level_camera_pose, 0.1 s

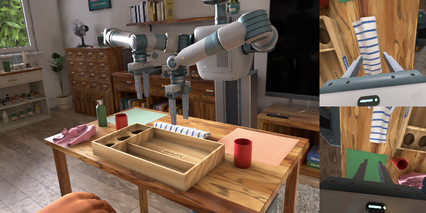R -101 313 1285, 0 100 -1, -64 0 -77, 40. L 66 400 1145, 0 100 0, 64 0 77, 80. Base. Camera 460, -2 28 96, 100 6 0
R475578571500600499436500423040 L517600536500600500564500577080 B500500500

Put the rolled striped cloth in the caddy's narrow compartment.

R475577573500600500436500423040 L516602537500600500564500577080
